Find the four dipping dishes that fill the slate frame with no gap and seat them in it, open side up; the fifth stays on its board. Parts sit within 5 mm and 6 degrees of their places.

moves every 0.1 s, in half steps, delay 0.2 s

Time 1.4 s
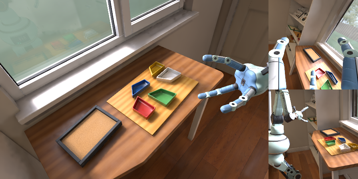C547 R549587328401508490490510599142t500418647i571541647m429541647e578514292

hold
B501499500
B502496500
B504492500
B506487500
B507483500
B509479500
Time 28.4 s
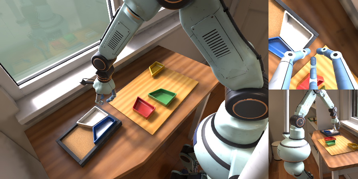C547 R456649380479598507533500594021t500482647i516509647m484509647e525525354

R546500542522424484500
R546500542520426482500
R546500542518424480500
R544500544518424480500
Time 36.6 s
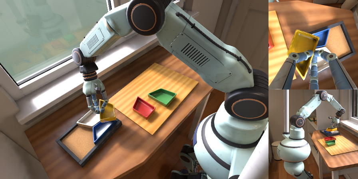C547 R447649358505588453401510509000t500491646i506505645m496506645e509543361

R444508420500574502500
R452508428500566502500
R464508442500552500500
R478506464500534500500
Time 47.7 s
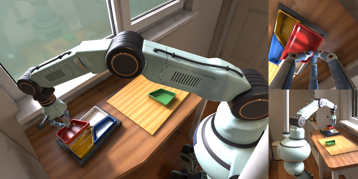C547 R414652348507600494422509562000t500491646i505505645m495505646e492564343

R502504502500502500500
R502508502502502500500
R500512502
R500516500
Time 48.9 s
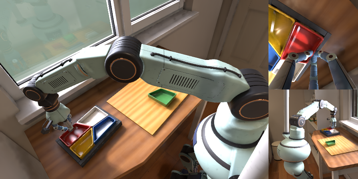C547 R414661348507600495422508562000t500491646i505505645m495505646e490568343

hold
hold
R500502500t500522486i475484478m526484477
Rt500508496i491494494m510494494
Rt500499500i501500500m499500500
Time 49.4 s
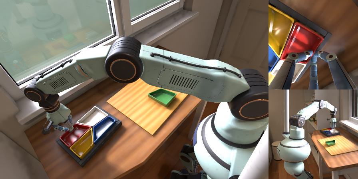C547 R414661348507600495422508562000t500491646i505505645m495505646e490569343

Rt500497500i503502500m497502500
Rt500496500i504502500m496502500
Rt500492500i507503500m491504500
Rt500492500i507503501m490504501
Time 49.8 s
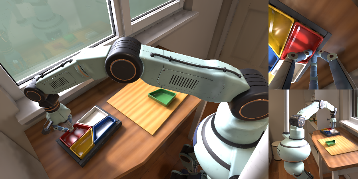C547 R414661348507600495422509562005t500487646i508506646m494506646e490569343

Rt500497500i507503501m489504501
Ri506502501m491503501
Ri506502501m493502501
Ri505502502
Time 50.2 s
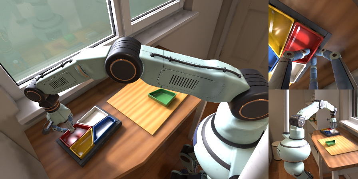C547 R414661348507600495422509562020t500481646i514509646m484509646e490569343

Rm497501502
hold
R500496500t500492500i510506501m491505501
R498470502500500504500t500480500i523513500m479512500
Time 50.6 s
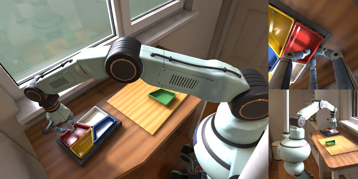C547 R414661348507600495422508562023t500482646i517509646m481510646e490569343

R496440502500500506500t500477500i523513499m478513499
R502424502500500508500i513508499m488508499
R508428500500500510500i504502500m497503500
R520432498502500514500i499500500m501500500
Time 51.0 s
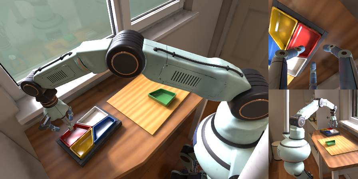C547 R414650349503600495422505562070t500459646i538522646m461522646e494560343

R534434494502500518500
R550438494502500526500m501499500
R560444494502500532500
R568452492502502534500
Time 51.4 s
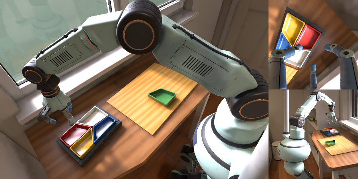C547 R420636348488599497422492562071t500457646i538522646m462522646e507539342

R568460492502502534500
R560468492504502532500
R550476494504500528500
R536484496502500518500
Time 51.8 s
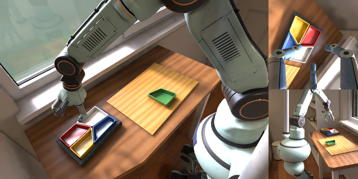C547 R433626346462593500428471562070t500457646i538522646m463521647e528520341

R522490500500500510500
R508496500500500504500
hold
R500500498500500500500
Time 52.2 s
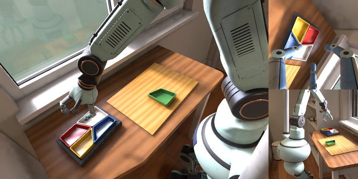C547 R439624345453588500431463562070t500457646i538522646m463521647e536515340

R500500500
hold
hold
hold
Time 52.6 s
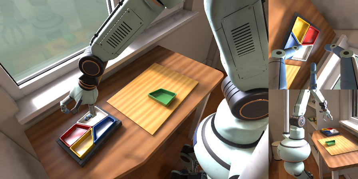C547 R439624345453588500431463562070t500457646i538522646m463521647e536515340

hold
hold
hold
hold
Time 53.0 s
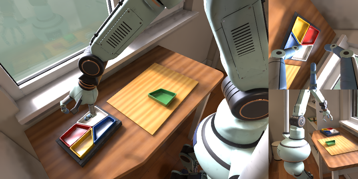C547 R439624345453588500431463562070t500457646i538522646m463521647e536515340

done
